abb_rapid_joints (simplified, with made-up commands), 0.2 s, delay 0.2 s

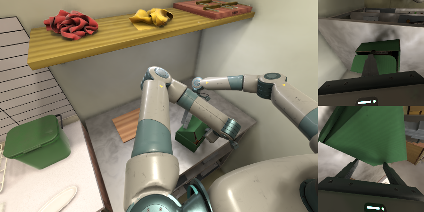R joints 83 18 -106 71 -49 74 -32, 572 3 108, -50 40 -76, -79 16 60, 96. L joints 93 -4 -116 121 49 -84 -11, 486 -108 132, 55 -9 -83, -45 81 -39, 0. Torso joints 843. Base. Camera 50 233 809, 71 -10 -70, -15 -99 -1
T_ROB_R: MoveAbsJ [82.9,17.7,-105.5,70.8,-48.8,73.7,-32.1], v10, fine, tool0;
T_ROB_R: g_MoveTo 95.8;
T_ROB_L: MoveAbsJ [93.5,-4.2,-115.8,121.1,48.8,-84.4,-10.8], v10, fine, tool0;
T_ROB_L: g_MoveTo 0.0;
Set_torso [843.5];
Set_base [0.0,0.0,0.0];

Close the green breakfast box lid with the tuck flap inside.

T_ROB_R: MoveAbsJ [84.4,17.8,-106.9,74.9,-53.2,71.2,-32.7], v100, fine, tool0;
T_ROB_L: MoveAbsJ [90.4,3.2,-114.7,120.3,47.8,-74.2,-14.1], v150, fine, tool0;
Set_base [0.1,0.0,0.0];
